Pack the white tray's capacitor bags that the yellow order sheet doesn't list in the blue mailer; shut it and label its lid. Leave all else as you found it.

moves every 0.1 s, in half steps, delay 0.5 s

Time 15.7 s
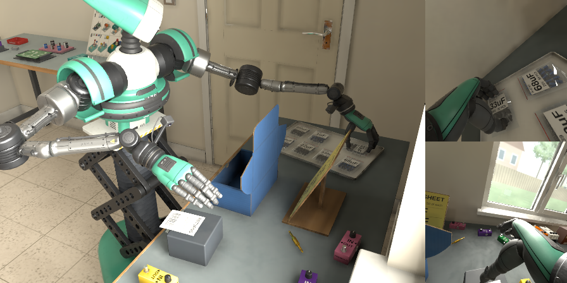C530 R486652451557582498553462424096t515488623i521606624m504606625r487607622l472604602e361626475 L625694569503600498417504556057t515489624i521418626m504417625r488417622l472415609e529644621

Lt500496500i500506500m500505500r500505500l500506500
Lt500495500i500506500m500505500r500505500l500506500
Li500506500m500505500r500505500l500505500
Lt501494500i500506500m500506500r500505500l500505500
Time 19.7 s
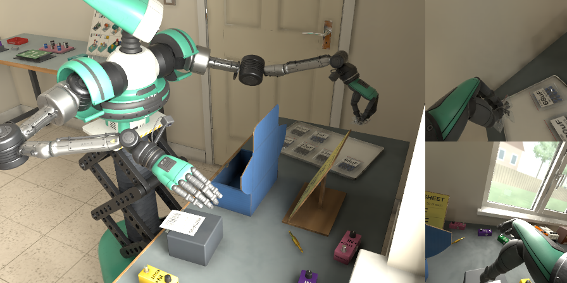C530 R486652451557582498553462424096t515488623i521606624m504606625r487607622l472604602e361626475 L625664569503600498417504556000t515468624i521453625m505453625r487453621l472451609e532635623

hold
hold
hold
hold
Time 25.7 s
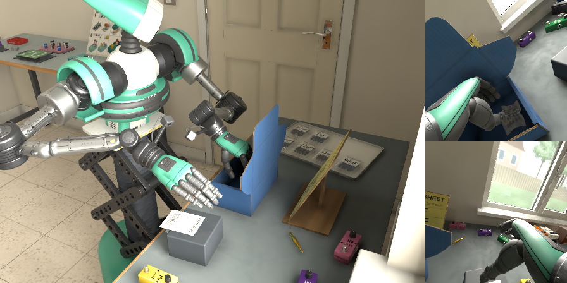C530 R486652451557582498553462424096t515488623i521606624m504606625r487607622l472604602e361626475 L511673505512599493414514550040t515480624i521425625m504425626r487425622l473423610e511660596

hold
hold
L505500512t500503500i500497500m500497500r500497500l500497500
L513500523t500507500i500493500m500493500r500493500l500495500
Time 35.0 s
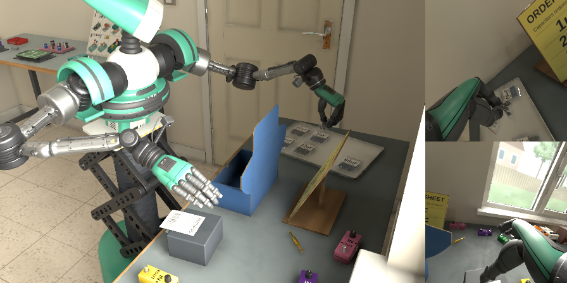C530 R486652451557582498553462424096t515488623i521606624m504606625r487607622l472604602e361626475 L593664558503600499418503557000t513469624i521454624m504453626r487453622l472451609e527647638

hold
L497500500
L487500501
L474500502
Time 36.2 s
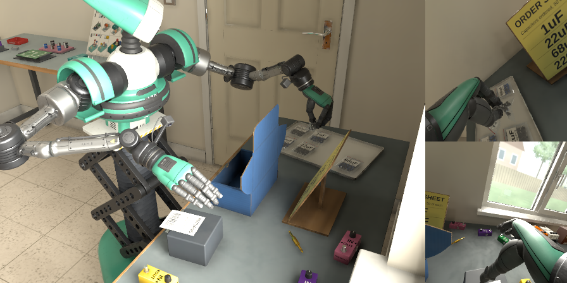C530 R487652451557582498553462424096t515488623i521606624m504606625r487607622l472604602e361626475 L578664559503600498417504555000t513468624i521454624m504453626r487453622l472451609e524650645

L403500480500496500500
L414500459
L428500438497498497500
L439500421497498494500
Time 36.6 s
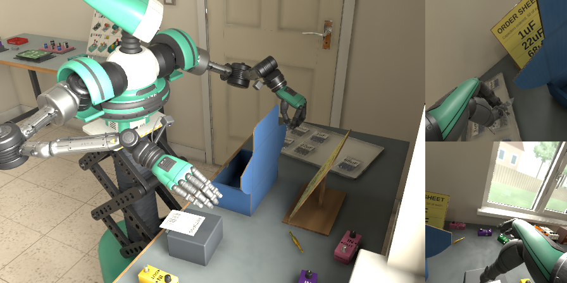C530 R486652451557582498553462424096t515488623i521606624m504606625r487607622l472604602e361626475 L556664559504600498415504552000t513468624i521454624m504453626r487453622l472451609e521651651

L445500409497500494500
L448500407497500494500
L452510411496500496500
L459522421496502496500
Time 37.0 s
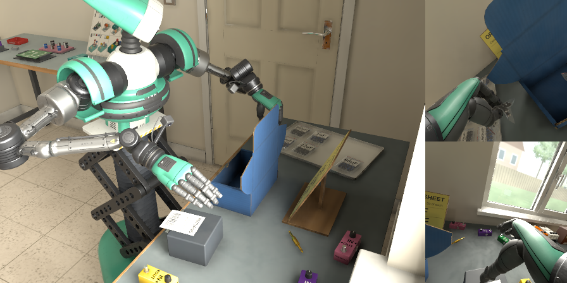C530 R486652452557582498553462424096t515488623i521606624m504606625r487607622l472604602e361626475 L537664551505600497414506550000t513468624i521454624m504453626r487453622l472451609e521656641

L469544439496502496500e485512460
L479564457e484516485
L490582477e483524508
L496588490e482526519
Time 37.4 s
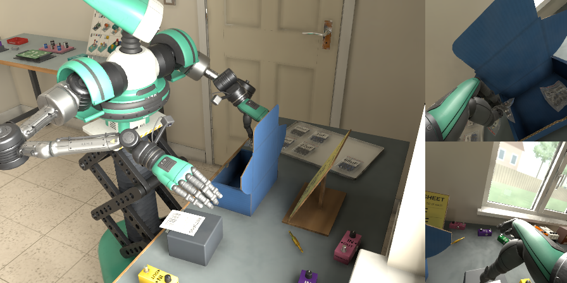C530 R486652451557582498553462424096t515488623i521606624m504606625r487607622l472604602e361626475 L527665532510599495414511550000t513468624i521454624m504453626r487453622l472451609e520659620

L500578497499500499500e486522523
L503556500
L501532501
L500516503
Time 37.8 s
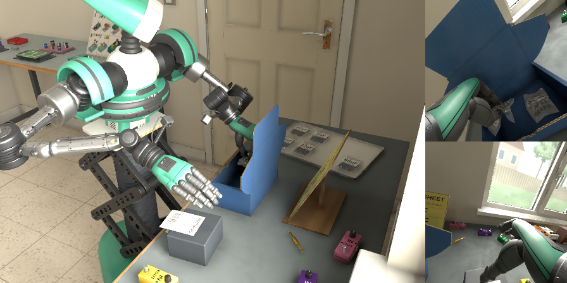C530 R486652451557582498553462424096t515488623i521606624m504606625r487607622l472604602e361626475 L522677522512599494414513550000t513468624i521454624m504453626r487453622l472451609e517663615

L500506500t503488497i499500500m500499499r500495500l499495501
L500504500t503498499i500488502m499488500r500490500l499488501
Lt502504500i500481501m500482500r499482500l500482501
Lt502507500i500482500m500482500r501487500
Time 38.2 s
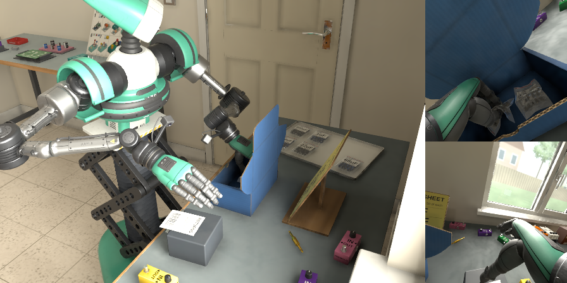C530 R486652451557582498553462424096t515488623i521606624m504606625r487607622l472604602e361626475 L522690522512599493415514550000t513469624i521454624m504453626r487453622l472451609e514666619

Li500486500m500490500r501492499l501493499
Li500493499r501495500l501495499
L500496500i500498500
L500492500
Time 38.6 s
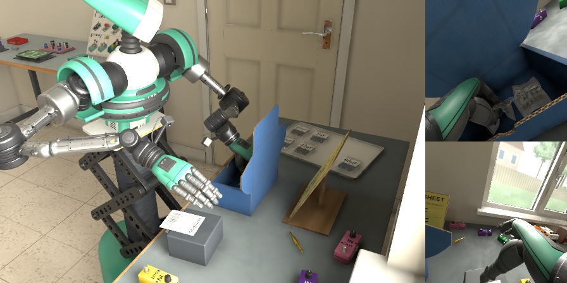C530 R486652451557582498553462424096t515488623i521606624m504606625r487607622l472604602e361626475 L522691522512599493415514550008t515467624i521445627m504443625r487443622l471440610e514667619

L500478500
L500464500
L499446501
L496432501t500502501i500498500m500497500r500497500l500497500
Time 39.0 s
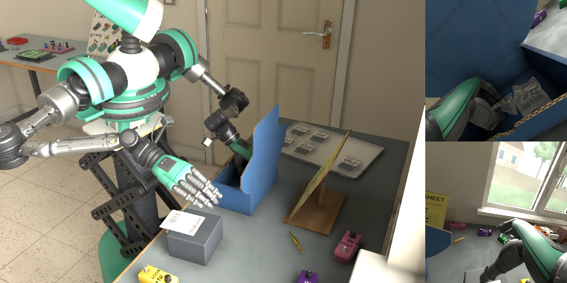C530 R486652451557582498553462424096t515488623i521606624m504606625r487607622l472604602e361626475 L522691522512599493415514550026t515474624i521432626m504433625r488433622l473431609e514667619

L493428504t500508501i500492500m500491500r500491500l500492500e514478477
L493432504t500508500l500492500e514476477
L493448504
L494468503
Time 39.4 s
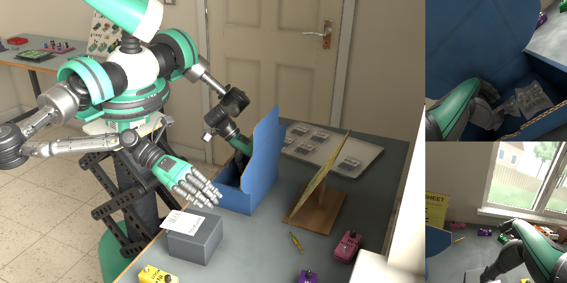C530 R486652451557582498553462424096t515488623i521606624m504606625r487607622l472604602e361626475 L522684522512599493415514550027t515474624i521432626m504433625r488432622l473430609e515665617

L497484503
hold
hold
hold
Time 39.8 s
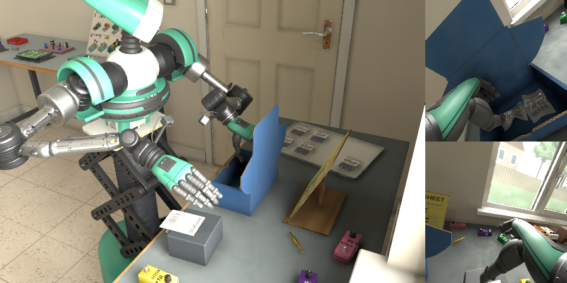C530 R486652451557582498553462424096t515488623i521606624m504606625r487607622l472604602e361626475 L520671522512599493415514550042t515482624i521425626m504424625r488424622l473422609e517661613

L504500510t500502500i500498500m500498500r500498500l500498500
L510500520501500501500t500507500i500492500m500493500r500493500l500493500
L521500541503500503500t500507500l500493500
L530500560501500504500
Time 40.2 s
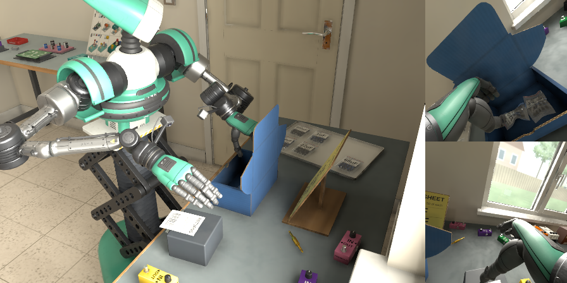C530 R486652451557582498553462424096t515488623i521606624m504606625r487607622l472604602e361626475 L520669523512599493415514550043t515482624i521424626m504424625r488423622l473422609e518660612

L536498575503500506500
L541498584504498507500
L544498587505500506500e508482595
L545500589504500504500e505474601
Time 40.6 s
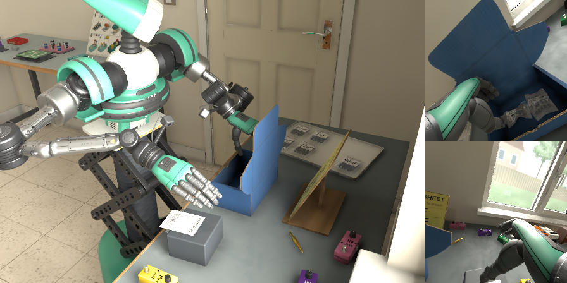C530 R486652451557582498553462424096t515488623i521606624m504606625r487607622l472604602e361626475 L522669527511599494414513550054t515487624i521418626m504418626r488418622l473416609e518661616

L547500587504500504500e498470602
L548502586503500506500e491464600
L551502583
L554504581503500503500
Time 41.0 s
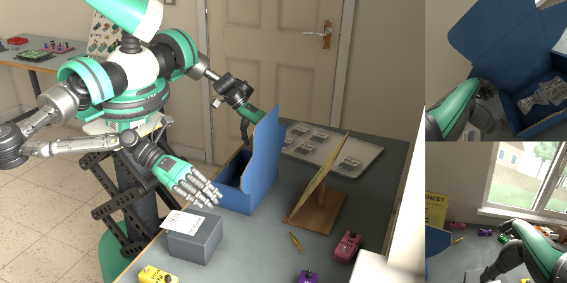C530 R486652451557582498553462424096t515488623i521606624m504606625r487607622l472604602e361626475 L531669544507600496414508550058t515489624i521416626m504417625r488417622l473414609e520659634

L558506579
L557506575
L544504557
L532502538
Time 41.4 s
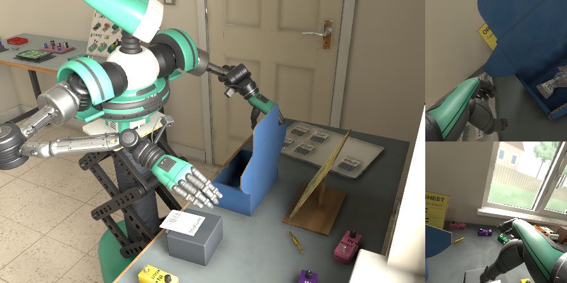C530 R486652451557582498553462424096t515488623i521606624m504606625r487607622l472604602e361626475 L541669562504600497414504550058t515489624i521416626m504417625r488417622l473414609e518651656

L525504531
L523504528
L523502528e489452521
L528502534e479514516
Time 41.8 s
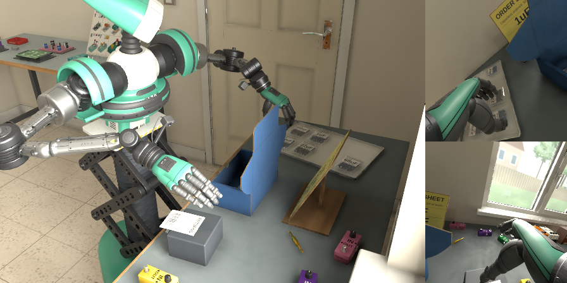C530 R486651452557582498553462424096t515488623i521606624m504606625r487607622l472604602e361626475 L552670577503600498414503551058t515489624i521416626m504417625r488417622l473414609e514637674

L537504547e465564518
L537506547
L528502534
L513502518
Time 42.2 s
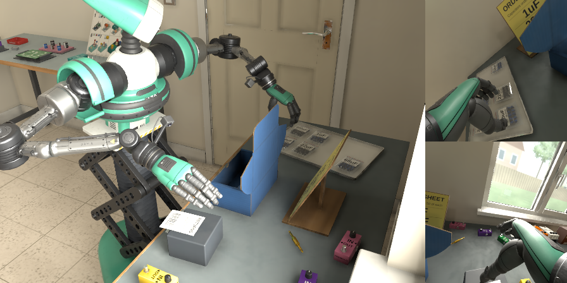C530 R486652451557582498553462424096t515488623i521606624m504606625r487607622l472604602e361626475 L557671583503600499414503550058t515489624i521416626m504417625r488417622l473414609e512626679

hold
hold
L500498500
hold
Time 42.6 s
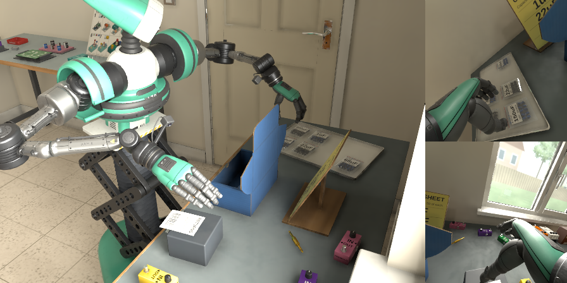C530 R487652452557582498553462424096t515488623i521606624m504606625r487607622l472604602e361626475 L564672592503600498414503550058t515489624i521416626m504417625r488417622l473414609e506636682

hold
L496510496
L492524491499502499500
L487544485499504499500
L481560482500506500500
L481568482
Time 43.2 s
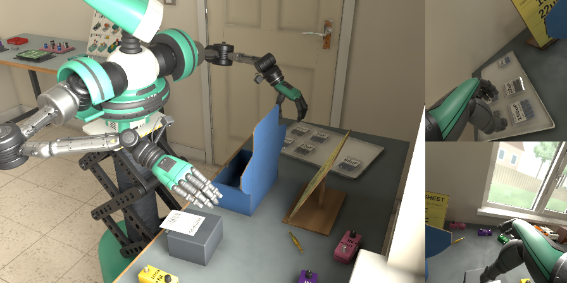C530 R486652451557582498553462424096t515488623i521606624m504606625r487607622l472604602e361626475 L565672592503600499414503550058t515489624i521416626m504417625r488417622l473414609e505637682

L485566484500504500500e503506494
L489554488e502506496
L495538494
L497524500
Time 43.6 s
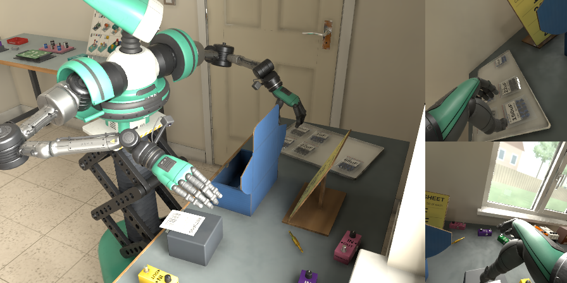C530 R486652451557582498553462424096t515488623i521606624m504606625r487607622l472604602e361626475 L562681590503600498415503553058t515489624i521416626m504417625r488417622l473414609e505638682

L500512500t500496500i500502500m500503500r500503500l500503500
L500506500t500493500i500504500m500505500r500505500l500505500
L500504500m500505500l500505500
Lt500495500i500504500m500505500r500505500l500505500
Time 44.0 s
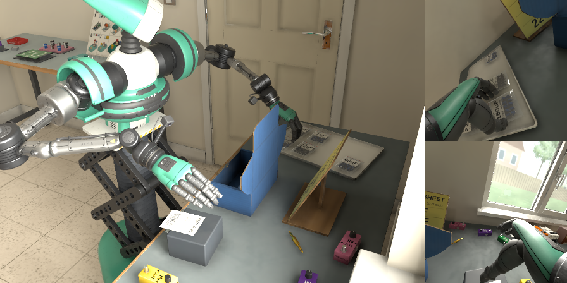C530 R486652451557582498553462424096t515488623i521606624m504606625r487607622l472604602e361626475 L560692587503600499416503554058t515489624i521416626m504417625r488417622l473414609e505640681

Lt500496500i500505500m500505500r500505500l500505500
Li500506500m500505500r500505500l500505500
Lt500496500i500506500m500506500r500506500l500505500
Lt500496500i500507500m500506500r500506500l500505500
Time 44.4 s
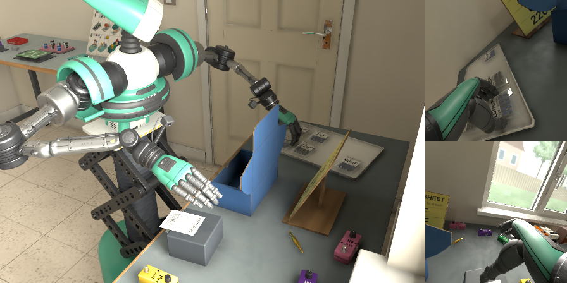C530 R486652451557582498553462424096t515488623i521606624m504606625r487607622l472604602e361626475 L560694587503600498416504554050t515485624i521419626m504421626r488421622l473419609e505641680

Lt500495500i500507500m500506500r500506500l500505500
Lt500495500i500507500m500506500r500506500l500505500
Lt500494500i500507500m500506500r500506500l500505500
Li500508499m500506499r500506499l500505500
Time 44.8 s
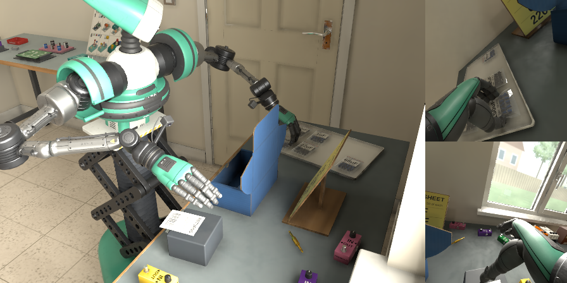C530 R486652451557582498553462424096t515488623i521606624m504606625r487607622l472604602e361626475 L559694587503600498416503554043t515484624i521425626m504426626r488426622l473425609e505641680

Lt500493499i500508499m500507499r500506499l500505500
Lt500493499i500507499m500506499r500506500l500505500
Lt500493500i500506500m500505500r500505500l500505500
Lt500494500i500505500m500505500r500505500l500505500
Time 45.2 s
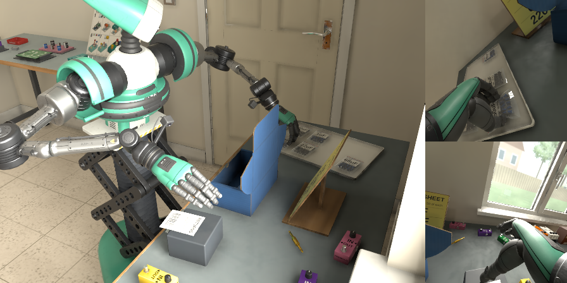C530 R486652451557582498553462424096t515488623i521606624m504606625r487607622l472604602e361626475 L559694587503600498416503554034t515482625i521433626m504433626r488433622l472431609e505641680

Lt500494500i500506500m500505500r500506500l500505500
Lt500493500i500507500m500506500r500505500l500505500
Lt500492500i500507500m500506500r500506500l500505500
Lt500492500i500508499m500506500r500506499l500505500
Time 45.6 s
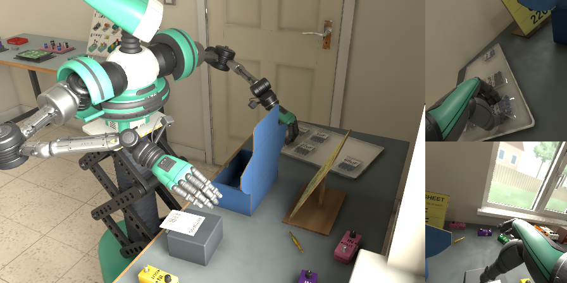C530 R486652451557582498553462424096t515488623i521606624m504606625r487607622l472604602e361626475 L560694587503600498416503554022t515477624i521441626m504439625r488440622l472437609e505641680

Lt500492499i500507498m500506499r500506499l500505500
Lt500491499m500506499r500505500l501505500
Lt500491499l501504500
Lt500493498m500501499r500502500
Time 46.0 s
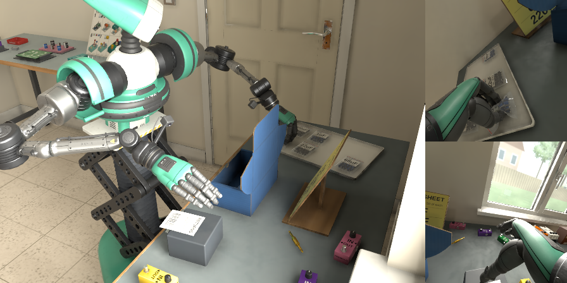C530 R486652451557582498553462424096t515488623i521606624m504606625r487607622l472604602e361626475 L560694587503600498416503554011t515471625i521446627m504445626r488446622l472444609e505641680

Lt501486496i499507497m501503498
Lt501481494i498510496m501505498
Lt502480494i498511496m501506498
L500496500
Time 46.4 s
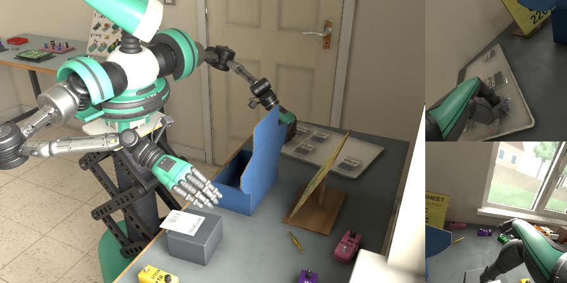C530 R486652451557582498553462424096t515488623i521606624m504606625r487607622l472604602e361626475 L560694587503600498416504554002t515467626i522450626m503451626r488452622l472450609e505641680

L500492500
L500480500
L500466500500502500500
L500446500
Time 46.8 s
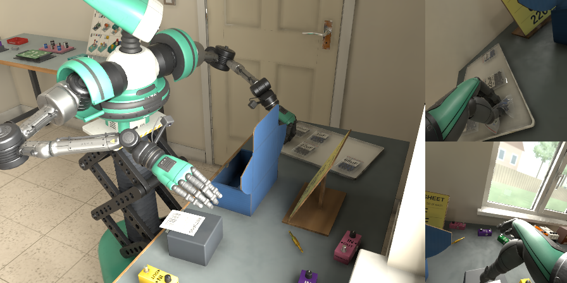C530 R486652451557582498553462424096t515488623i521606624m504606625r487607622l472604602e361626475 L560694587503600498416504554001t515466625i521450626m504451626r488453622l473451609e505641680

L499434501
L499424501
L499418499
L500422500
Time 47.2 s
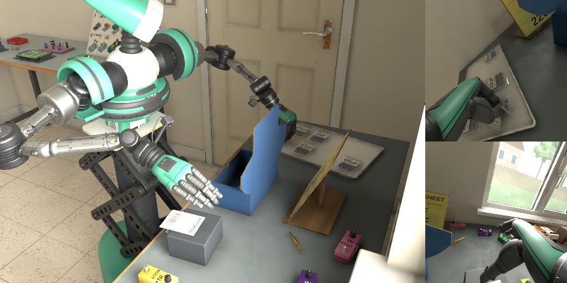C530 R487652451557582498553462424096t515488623i521606624m504606625r487607622l472604602e361626475 L560690587503600498416504554001t515467626i521450625m504451626r488453622l473451609e505639681

L500434500
L500454500
L500470500
L500486500
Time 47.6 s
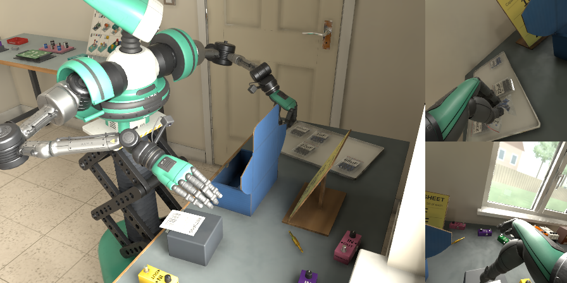C530 R486652451557582498553462424096t515488623i521606624m504606625r487607622l472604602e361626475 L559675587503600498416504555001t515466626i521451625m504451626r488453622l473451609e507635681

hold
hold
hold
hold
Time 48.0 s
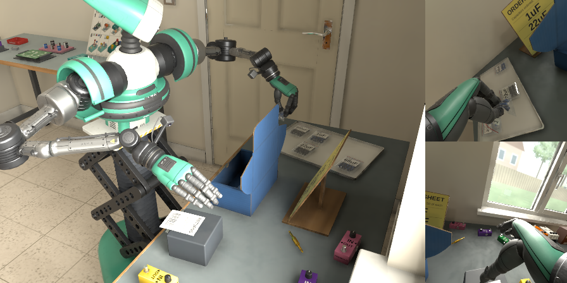C530 R486652451557582498553462424096t515488623i521606624m504606625r487607622l472604602e361626475 L559664587503600498416503555000t515467626i521451625m504452626r488453622l473451609e508632681

hold
hold
hold
hold
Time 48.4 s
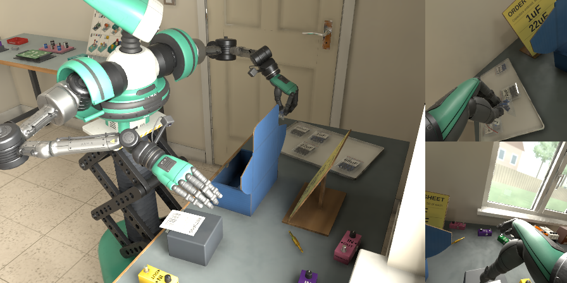C530 R486652451557582498553462424096t515488623i521606624m504606625r487607622l472604602e361626475 L560664587503600498416503555000t515467626i521451625m504452626r488453622l473451609e509631681

Le499522496
Le498536491
L496498496e501532489
L491498487e506512489
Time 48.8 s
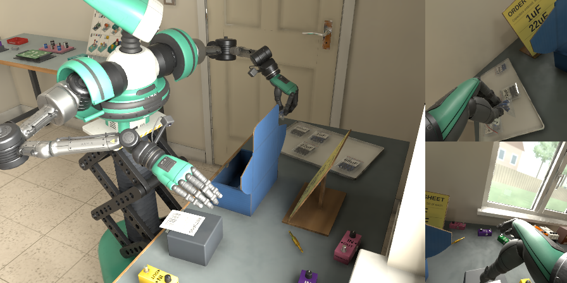C530 R486652451557582498553462424096t515488623i521606624m504606625r487607622l472604602e361626475 L560664587503600498416503555000t515467626i521451625m504452626r488453622l473451609e509631681

L481500474500498500500e518492487
L471498456e529468484
L462500446500496500500e534498466
L452498433500494500500
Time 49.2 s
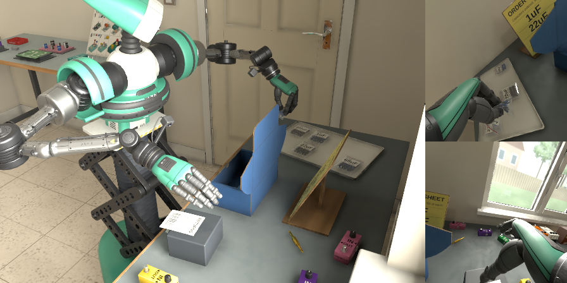C530 R487652451557582498553462424096t515488623i521606624m504606625r487607622l472604602e361626475 L559664587503600498416503555000t514467626i521451625m504452626r488453622l473451609e508636679

L442502415
L439500406499498499500
L439498406499498499500
L441498408497498497500
